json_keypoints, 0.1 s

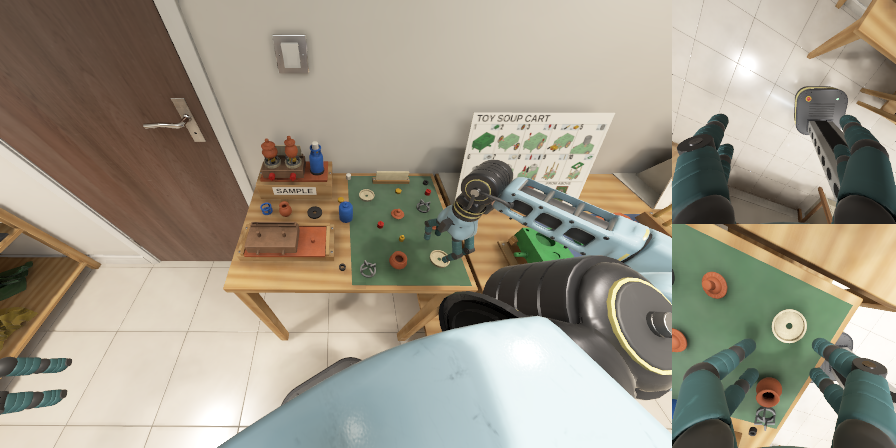R 264 -437 82, 0 0 -100, -100 9 0, 58, tips 19 -37 131, 19 37 131, -19 37 131, -19 -37 131. L 292 329 259, 0 0 -100, 0 -100 0, 112, tips 19 66 131, 19 -66 131, -19 -66 131, -19 66 131. Base. Head -28 53. Camera 117 -35 593, 53 -29 -80, -47 -88 0
{"right": {"points": [264.6, -437.5, 202.3, 303.0, -440.3, 82.2, 225.5, -433.6, 82.5], "thumb": [18.6, -36.8, 131.2], "index": [18.6, 37.1, 131.1], "middle": [-18.6, 37.1, 131.1], "ring": [-18.6, -37.2, 131.1]}, "left": {"points": [291.6, 329.2, 378.8, 291.6, 263.2, 258.9, 291.6, 394.9, 258.8], "thumb": [18.6, 66.1, 131.0], "index": [18.6, -66.1, 131.0], "middle": [-18.6, -66.1, 131.0], "ring": [-18.6, 66.1, 131.0]}, "base": [0.0, 0.0, 0.000], "head": [-0.491, 0.919]}

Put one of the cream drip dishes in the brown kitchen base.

{"right": {"points": [252.4, -453.6, 159.9, 291.8, -452.7, 40.1, 213.9, -454.2, 39.8], "thumb": [18.6, -36.9, 131.2], "index": [18.6, 37.3, 130.4], "middle": [-18.6, 37.3, 130.4], "ring": [-18.6, -37.3, 130.4]}, "left": {"points": [292.0, 329.0, 379.0, 291.9, 263.2, 258.9, 291.8, 394.9, 259.0]}}
